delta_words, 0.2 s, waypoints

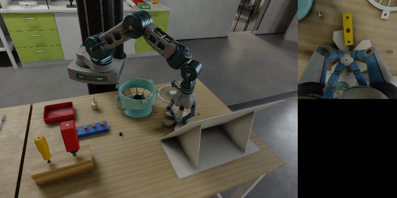R 199 612 637, 0 100 0, 95 0 -31, 29, tips 0 -26 157, 24 0 157, 0 22 157, -24 0 158. Base. Camera 654, 5 62 78, 100 -8 0

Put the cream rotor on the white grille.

R right 12 up 2 away 10 tipnear 4 cw 10 tipright 2 close 15t500512495i482499492m499482491r519499491 B500500500
